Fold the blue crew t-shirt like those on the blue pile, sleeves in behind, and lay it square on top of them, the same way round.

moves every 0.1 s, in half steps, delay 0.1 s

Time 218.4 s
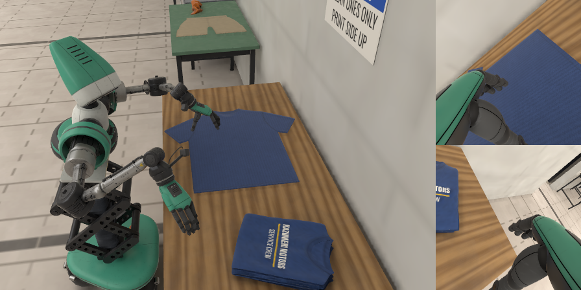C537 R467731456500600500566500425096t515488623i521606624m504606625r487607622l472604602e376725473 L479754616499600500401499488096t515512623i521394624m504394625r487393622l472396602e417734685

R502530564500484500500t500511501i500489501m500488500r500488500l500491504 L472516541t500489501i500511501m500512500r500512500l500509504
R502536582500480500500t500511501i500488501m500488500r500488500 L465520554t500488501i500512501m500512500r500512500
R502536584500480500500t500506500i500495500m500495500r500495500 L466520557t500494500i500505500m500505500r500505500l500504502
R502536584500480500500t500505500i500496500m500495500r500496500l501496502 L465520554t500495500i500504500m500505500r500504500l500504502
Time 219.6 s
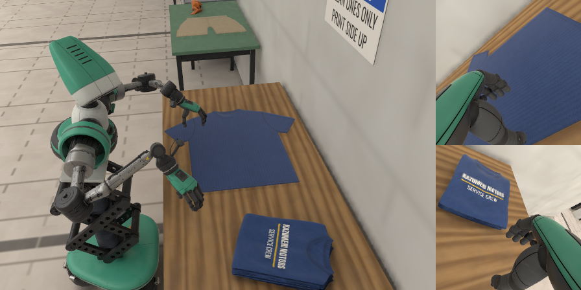C537 R468747492500600500585499447070t515505625i521590626m504590625r488592622l473593608e374730473 L464763638499600500401499488072t515496625i521409626m504409625r488408622l473408608e400740708

hold
R498496499
R498496499
R500498500
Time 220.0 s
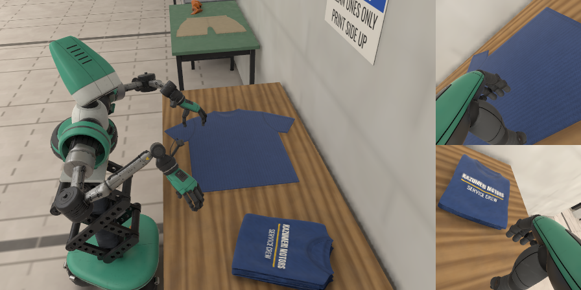C537 R468747492500600500585500447072t515503625i521591626m504591625r488592622l473593608e374730473 L464763639499600500401499488072t515497625i521409626m504409625r488408622l473408608e400739708

hold
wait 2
R500514534500490500500 L485508521
R503530570500482500500 L472516544501500498500
R502536584500480500500 L466520557
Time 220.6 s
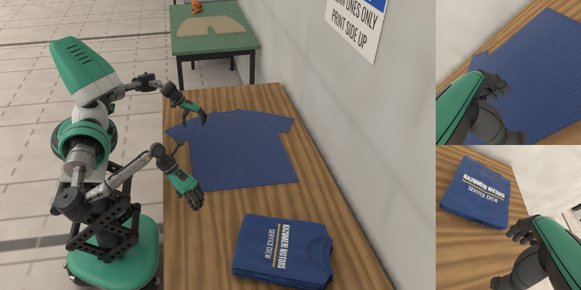C537 R468748495500600500587500450072t515503625i521591626m504591625r488592622l473593608e374730473 L463764640499600500401499488072t515497625i521409626m504409625r488408622l473408608e398740709

R501534583500482500500 L466520557
R502536582500480500500 L465522554
R503538580502480501500 L466520552
R503538580502480501500 L467520550
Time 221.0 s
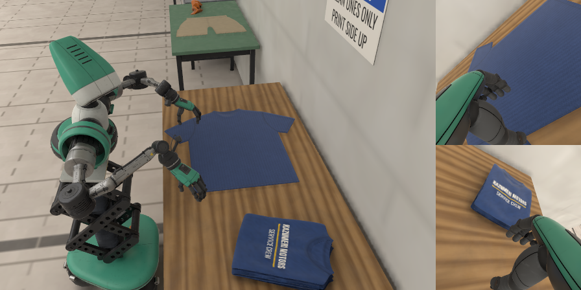C537 R469756513500600499593499463073t515503625i521591626m504591625r488592622l473593608e377726473 L455769652500600500401500488072t515497625i521409626m504409625r488408622l473408608e385740719

R503536580501480498500e533470508 L466520552
R505534581501480498500e537468513 L465520554
R504536583501480498500e542466517 L466520552
R502534582501482498500 L466520552
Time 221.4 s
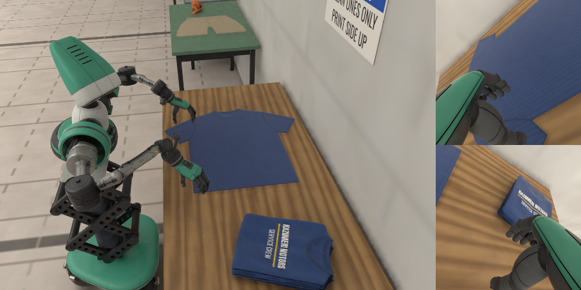C537 R470765531500600499597500478073t515503625i521591626m504591625r488592622l473593608e384718476 L448773663500600500401500488072t515497625i521409626m504409625r488408622l473408608e369736726

R503534580502482501500 L466520552
R505534581500480500500 L466520552
R505536581501480498500 L466520552
R505536581501480498500 L466520552
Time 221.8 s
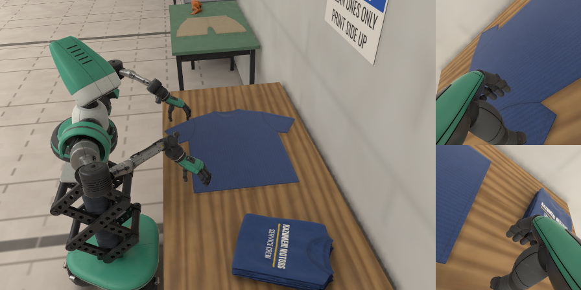C537 R470772549500600499600500492073t515503625i521591626m504591625r488592622l473593608e396709482 L441777675500600500401500488073t515497625i521409626m504409625r488408622l473408608e352728728

R504536578501480498500e557486544 L466520552
R506534579501480498500e557492547 L466522552
R505532574500482500500e553494549 L469518549e445470484
R503518548 L481510531
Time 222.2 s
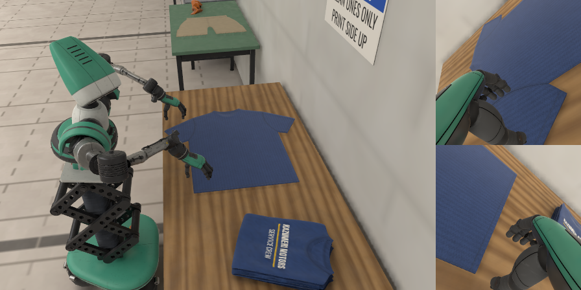C537 R471781566500600499600500507073t515503625i521591626m504591625r488592622l473593608e408705492 L433782686500600500401500488073t515497625i521409626m504409625r488408622l473408608e337718727

R501508516503496499500 L493504510
hold
hold
hold
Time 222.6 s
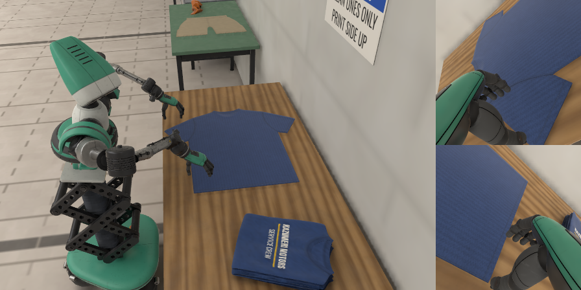C537 R472783573500600500599500512073t515503625i521591626m504591625r488592622l473593608e413705496 L431783690500600499401500488073t515497625i521409626m504409625r488408622l473408608e332716725

hold
R499518502t500504500i500497500m500495500r500495500l500493501 L498520503t500497500i500504500m500505500r500505500l500505501
R498540499 L496540502
R497550498i500497500m500495500r500495500e515510513 L496550502t500497500i500504500m500505500r500505500l500505501
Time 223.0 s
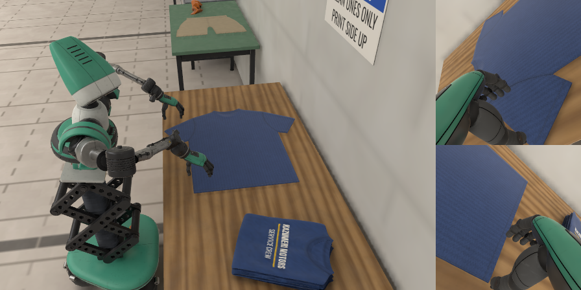C537 R471785573500600500599500512071t515504625i521590626m504590625r488591622l473591608e413705496 L431785690500600500401500488071t515496625i521410626m504410625r488410622l473409609e332716725

R498548496500502500500t500503500i500497500m500496500r500496500e516502519 L496548502t500497500i500504500m500504500r500504500l499500499
R498546499t500503500i500497500e516504516 L495548504t500497500i500504500l499498499
R497548498t500503500i500497500r500498500 L493548503t500497500l499497498
R497548498t500499500i500501500 L494548501i500501500l499497498
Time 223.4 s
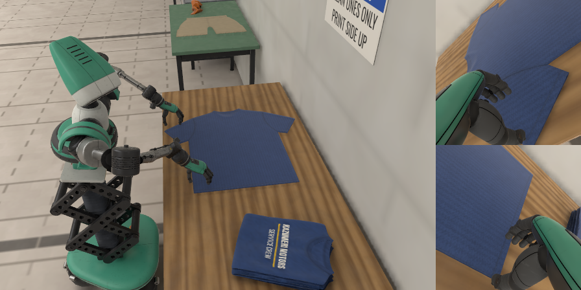C537 R471796572500600500599500512062t515508625i521586626m504584625r488585622l473586609e416707499 L429796691500600500401500488061t515492625i521415626m504416625r488416622l473417611e335718726

R498544496t500506500i500498500m500498500 L496544502t500491500i500505500m500503500l499497498
R498528499t500501500i500499500m500499500 L496528502t500499500i500501500m500501500l499496498
Rt500503500m500499500 Lt500493500i500504500m500502500l499497498
Rt500499500i500499500m500501500 Lt500503500i500498500m500499500l499497498
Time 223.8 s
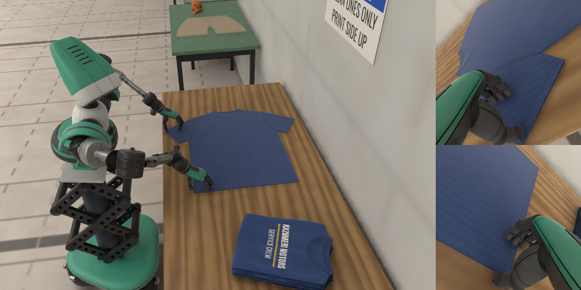C537 R471805572500600500599500512056t515512625i521584626m504582625r488584622l473586609e419711501 L428805691500600500401500488053t515486625i521419626m504418625r488416622l473418611e337720727

Ll499497498
Ll499496498
Ll499496498
R501500498 Ll499496498
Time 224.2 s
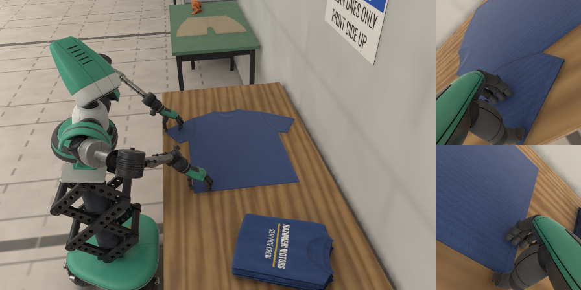C537 R471805572500600500599500512057t515511625i521584626m504583625r488584622l473586609e419711501 L428805691500600500401500488057t515489625i521417626m504417625r488416622l473418611e337720727

Ll499497498
Ll499497498
Ll499497498
R500500500 Ll499496498
Ll499496498
R500502500 L500500500l499496498
R500504500 L500502500
R498506499 L500504500l499497498
R498506499 L500506500l499497498
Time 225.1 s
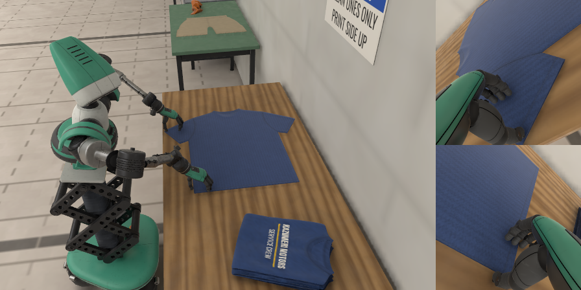C537 R471805572500600500599500512057t515511625i521583626m504583625r488584622l473586609e419711501 L428805691500600500401500488057t515489625i521417626m504417625r488416622l473418611e337720727

Ll499497498
Ri500499499 L500504500l499496498
L500504500l499496498
L500506500l499496498
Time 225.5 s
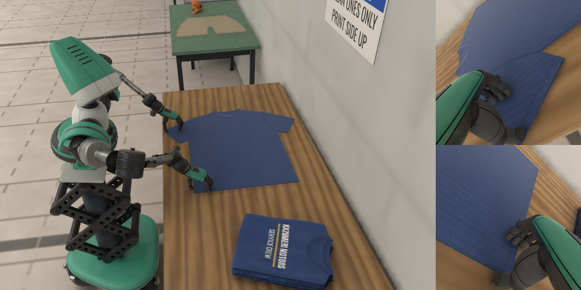C537 R471805572501600500599499512057t515511625i521583625m504583625r488584622l473586609e419711501 L428806691500600500401500488057t515489625i521417626m504417625r488416622l473418611e337721727

R500506500 Ll499496498
L500504500t500500499l499497498
Ll499497498
R498506499499500502500i500500501 Ll499497498
Rm500502501 Ll499496498
Lm500499500l499496498
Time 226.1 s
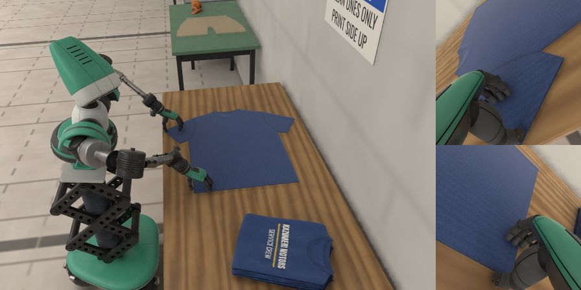C537 R471805572501600500599499512056t515511625i521583625m504582625r488584622l473586609e419711501 L428806691500600500401500488057t515490624i521417626m504417625r488416622l473418611e338721727

Ll499496498
Ll499496498
R498506499501500498500i501500500 L500504500501500498500t500499501l499497498
R498506499501500496500m499501501 Ll499497498
R498506499501500496500 L500506500499500497500i501499500l499497498
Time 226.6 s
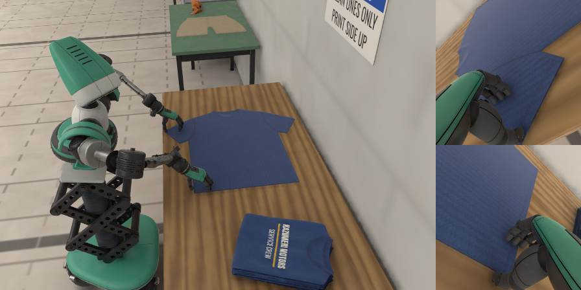C537 R471805572502600500599498512057t515511625i521583626m504583625r488584622l473586609e419712501 L428806691501600500401501488058t515490624i521417626m504417625r488416622l473418611e338721727

L500506500499500497500l499496498
Ri499500500 L499506502l499496498
Rt500499500 Ll499496498
Li499501500l499496498
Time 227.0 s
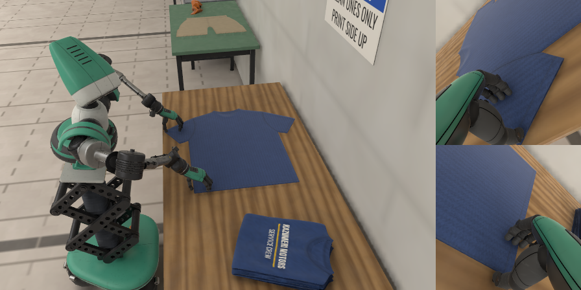C537 R470805572504600500599496512057t515511625i521583626m503583626r488584622l473586609e419712500 L428806691502600500401502488058t514489624i522417626m504417625r488416622l473418611e337720727

R501506498t500501500i500499500m501499500r500495500l500495500 Lt501497500m500501500r500505500l499497498
R503506499t500507499i500496499m501497499r500494500l500494500 L503506502t501489499i499506500m500503500r500506500l499502498
R504504501t501516498i500492499m501495499 L504504501t502477497i500511499m500506499
R507504500t501528495i500487498m500492498r500497500l500498500 L506504502t503465492i500518497m500510498r500503500l500503498
R507504500t502526495i500487499m500491499r500496500l500497500 L506504502t503467491i500518497m500512498r500505500l500504499
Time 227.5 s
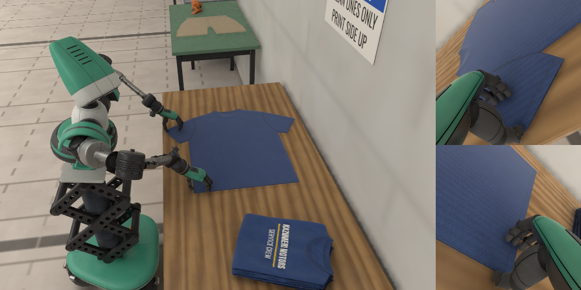C537 R471805572504600500599496512050t515515624i521579625m504581625r488579622l473580609e419712500 L428806691502600500401502488046t515482624i521422625m504419625r488421622l473421610e338721727

R504502501t501512498m500492500r500493500l500493500 L504502501t501485496m500510499r500509500l500508500
R503504499t500499501m500494500r500491500l500491500 L503502499t500499500i500504499r500507500
Rt499494502r500492500l500492500 L502502501t499512504i500497501m500499501r500502500l500501500
R503504499t499494502i500499501m500498501r500496500 L504502501t498520506i500492502m500496502r500498500l500498500
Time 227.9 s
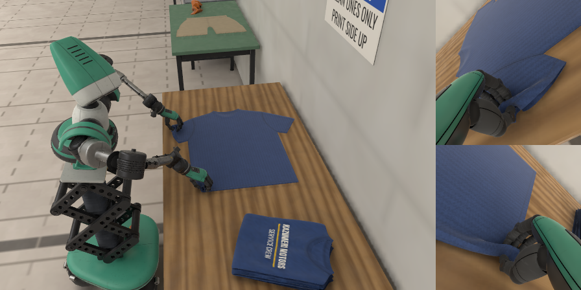C537 R472806572504600500599496512017t517537621i521568624m504571624r488571622l473573609e419712501 L430807691502600500401502488006t517455618i521437623m504432623r488429622l472428609e338721727

R503506499t499492502i500502501m500500501r500501500l500501500 L504502501t498521506i500491503r500497500l500497500
R503506499t499491502i500503501r500503500l500503500 L504504501t499514503m500499502r499500500l500501500
R503508499t499492502i500505501m500502501r500503500l500504500 L504506501t499511502r500501500l500501500
R504508501t499495502i500502501m500500501r499500500l500500501 L504508501t500504501i500501500m500499500r500505500l500504500
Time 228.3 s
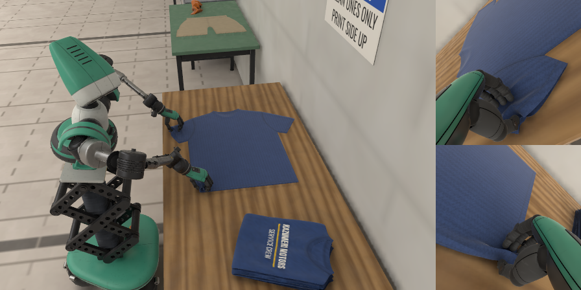C537 R473805572505600500599495512023t516530623i521567624m504569624r488569622l473571609e420712501 L431806691503600500401503488027t515471623i521429626m504428625r487427622l472426609e339722727

R504508501t500499501m500501501r500495500l500495500 L504506501t500497500i500503499m500500499r500506500l500506500
R504508498t500507499i500496499m500498500 L504506501t501489498i500507498m500502499
R504508498t501516496i500491498m500496499r500495500l500496500 L506506502t502479494i500511497m500505498
R506506499t503526491i500486496m500493498l500498500 L506504502t504471489i500515496m500508498
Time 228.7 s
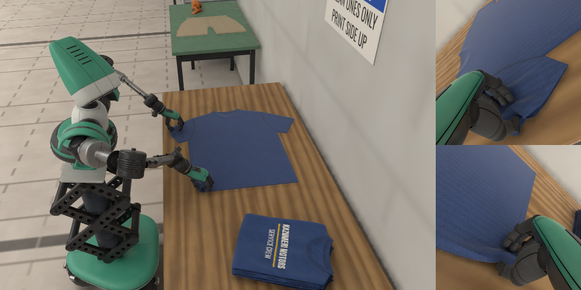C537 R473805572504600500599496512025t515528624i521568625m504569625r487566622l472568609e420712502 L431806691502600500401502488024t515470623i521432625m504430625r487433622l472432609e339722727

R504504501t503524490i500487496m500493498r500498500l500498500 L506502502t503475489i500514496m500508498r500502500l500501500
R503504499t502519491i499488496m500493498r500497500l500497500 L504502501i499512496m500507499r500503500l500502500
R503506499t501515493i499490497m500495499l500497500 L503504499i499513496m500505499r500504500l500504500
R504506501t502519491i499487496m500494499r500497500l500497500 L504504501t503483491i499515495m500505499r500504500l500504500
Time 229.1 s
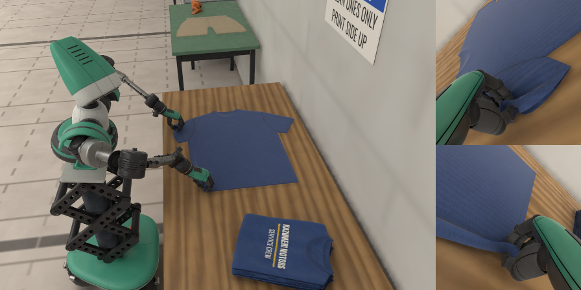C537 R475806572504600500599496512002t517544620i521560623m504562623r487563622l472565609e420712502 L432807691502600500401502488000t516453618i521439623m504438623r487436622l472433609e340723728

Rt502518491l500497500 L504504501t503484492l500503500
R506506499t503521489i500485495m500493498r500497500l500497500 L507504500t503481491i499517495m500506499r500502500l500503500
R506508499i500484495 L507506500t503481490r500502500
R506508499t503523488i500484494m501493498r500498500l500498500 L506506502t503480489i499518494m500506498r500502500l500502500
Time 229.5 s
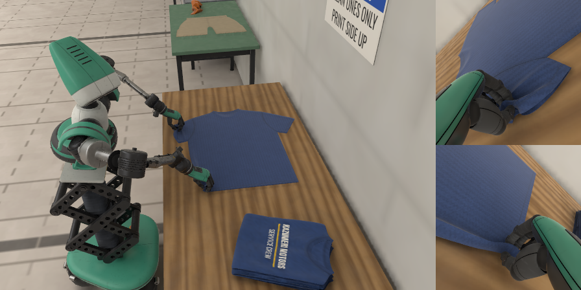C537 R475806572505600501599495512001t517544620i520560624m504560623r487560622l472561609e420712502 L433807691503600500401503488000t516453619i521439624m504439623r487440622l472438609e341723728

R506506499i499483494 L506506502t504478488i500519493m501507498r500503500l500502500
R507508500t503524487m501492497r500498500
R507508500t502525487i499482493m500492497l500499500 L506506502t504477488l500502500
Rm500492497r500498500l500498500 Li498519492m500507497r500501500
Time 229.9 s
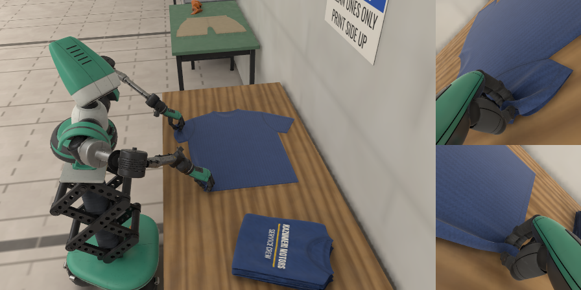C537 R476805572505600501599495512000t517544621i520559624m505560624r487558622l472559609e421712503 L434806692503600500401503488000t516454620i522440625m504441624r487443622l472440609e341724728

R503506499 Lr500501500
Rm500491497 Lt503476487i498520492l500501500
Rt503526486 L503506502r500501500
Ri499481492 Lm501507497
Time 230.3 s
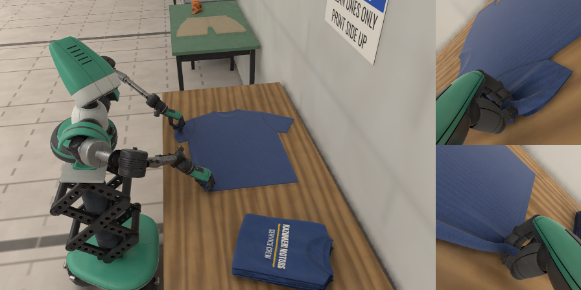C537 R477805572505600500599495512000t517544621i521559625m504559625r487556622l472557609e421712503 L434806691503600500401503488000t515453620i520439625m504441624r487444622l472442609e342724728

R501508498r500499500l500499500 Li500521492m501508497r500501500l501501500
Rm501491496
hold
Lt504475486i500522491r500501500
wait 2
L500502500l500501500
R501500498 L501488498
R501494498499502504500 L504470501501500503500
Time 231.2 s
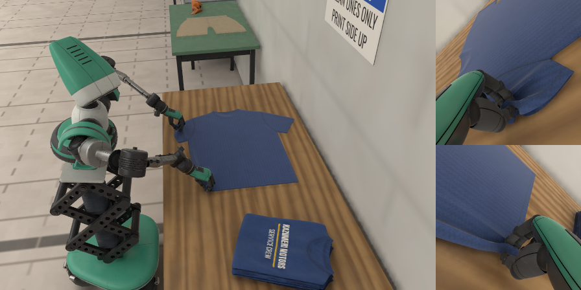C537 R477805572505600500599495512000t517544621i520560625m504559625r487555622l472556609e421712503 L434806692503600500401503488000t516452620i522439626m504441624r487446622l473444609e341724728

R503488499501500506500i500480492 L509456501m500509496
R504482501499500504500 L510452500501500503500
R504480501499500504500t502527485 L512452501
R506480502499500504500m500490496r500499500 L518450503501500503500
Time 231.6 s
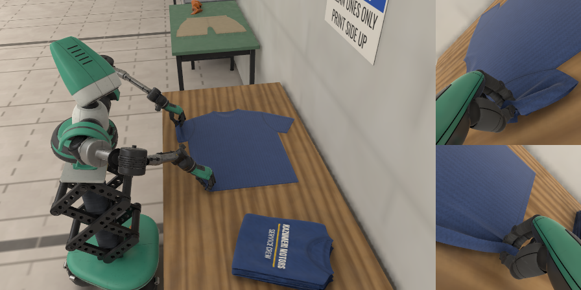C537 R477803572501600500599499512000t519544621i524559625m505559625r487555622l472556609e420710503 L436797692501600501401501488000t516452620i522439626m504442624r487446622l473444609e340722728

R509480501498500506500t501527485 L524452504
R510482500498500506500l500499500 L529452503501502503500
R512482501500500507500 L534452504499500504500r500501500
R513482502500500507500i495480492 L539452503
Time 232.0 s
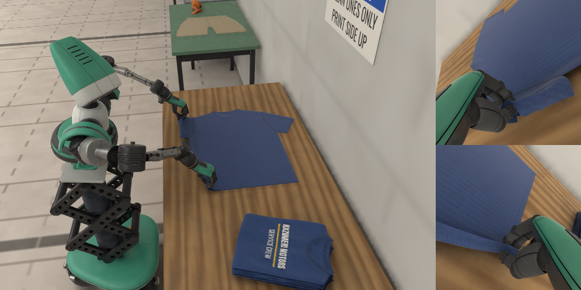C537 R479799572497600499599503512000t518544621i524559625m504559625r487554622l472556609e420707504 L442786693499600501401499488000t516452620i522439626m504442624r487446622l473444609e342723728

R516482501498500506500 L545456505499500502500
R518484503499500504500 L550458508
R518484503501500506500t504528485i502479491 L556462507501500503500
R519486501500500507500 L560466508
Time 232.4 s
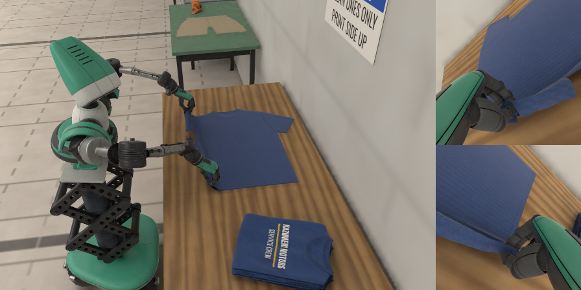C537 R483795573493600499599507512000t515544621i517560625m504558625r487554622l472556609e421705506 L452777694497600500401497488000t516452621i522439626m504442624r487447622l473444609e350727728

R520488502498500506500r500499500 L565472508501500503500
R522492503498500506500m501489495l501499500 L568478508
R523494502500500507500i493482492 L570484507499500502500e570518483
R523494502500500507500r500499500 L572488508501500503500e567512481
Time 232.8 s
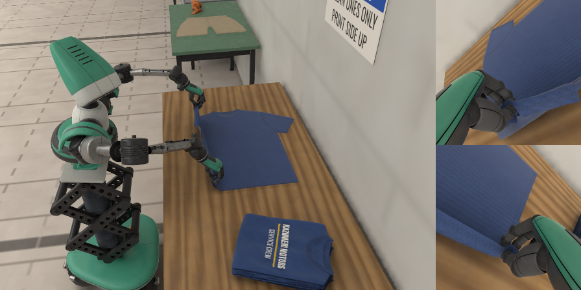C537 R487793573488599498599512512000t516547621i528556625m504559625r487553622l472555609e422704509 L466771696495600500401495488000t516452621i522439626m504442624r487447622l473444609e365734727

R523496502498500506500 L572494508501500503500
R520500502498500506500 L566502507
R513500502 L541502504
L513502502
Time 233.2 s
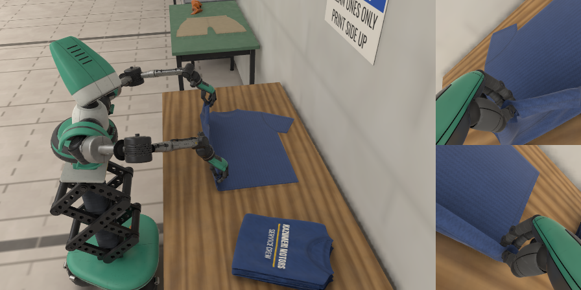C537 R492792574483599498598517511000t516547621i527556625m505558625r487552622l473555609e424705512 L481771697492600499401492489000t516452621i522439626m504442624r487447622l473444609e380737722

hold
L497498501
hold
hold
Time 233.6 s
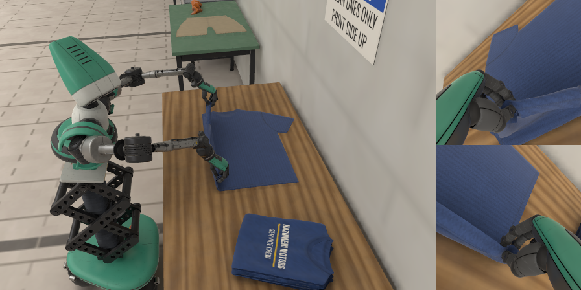C537 R492792574483599498598517511000t515547621i527556625m505558625r487552622l473555609e425705513 L481771697493600500401493488000t516452621i522439626m504442624r487447622l473444609e381737721

hold
hold
hold
hold
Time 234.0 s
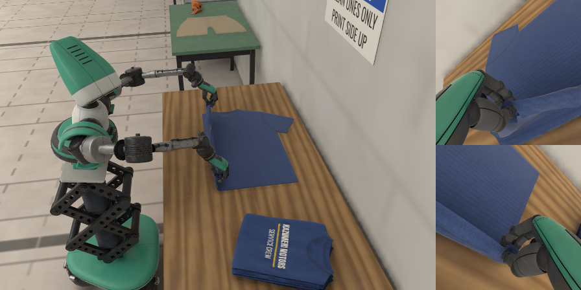C537 R492792574483599498598517511000t515547621i527556625m505558625r487552622l473555609e425705513 L481771697493600500401493488000t516452621i522439626m504442624r487447622l473444609e381737721

hold
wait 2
L500500500499500502500
hold
hold
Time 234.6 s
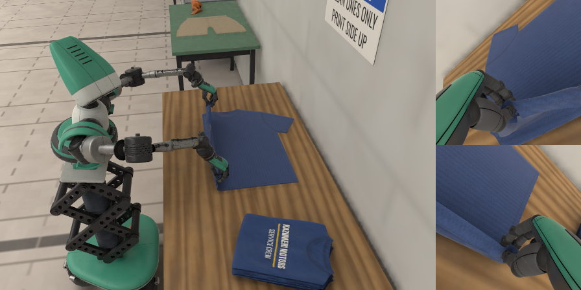C537 R492792574483599498598517511000t515547621i527556625m505558625r487552622l473555609e425705513 L481771697493600499401493488000t516452621i522439626m504442624r487447622l473444609e381737721

L498498499
hold
hold
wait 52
Re500522486
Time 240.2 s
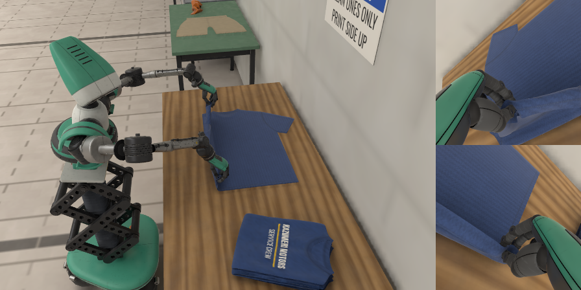C537 R492792574483599498598517511000t515547621i527556625m505558625r487552622l473555609e425705513 L481771697492600499401492488000t516452621i522439626m504442624r487447622l473444609e381737721

Re500540476 Le500500500
Re499542477
Re498536482
hold
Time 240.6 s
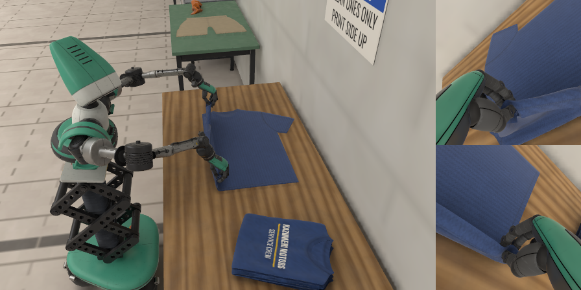C537 R492792574483599498598517511000t515547621i527556625m505558625r487552622l473555609e425711509 L481771697493600499401492488000t516452621i522439626m504442624r487447622l473444609e381737721

R500500500
hold
hold
hold
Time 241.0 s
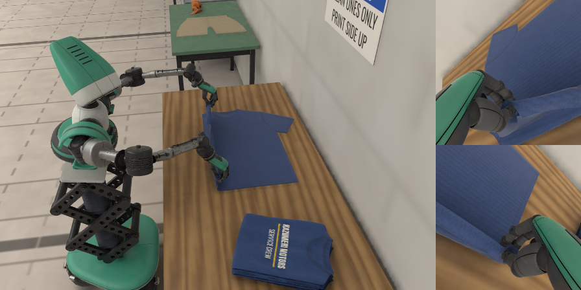C537 R492792574483599498598517511000t515547621i527556625m505558625r487552622l473555609e425714508 L481771697492600499401492488000t516452621i522439626m504442624r487447622l473444609e381737721

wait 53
R498500499
R496500499 L496498499 B502500500
R491498499 L490498500 B504500500
R488498499 L488500499 B506500500
R484500499 L485502497 B508500500
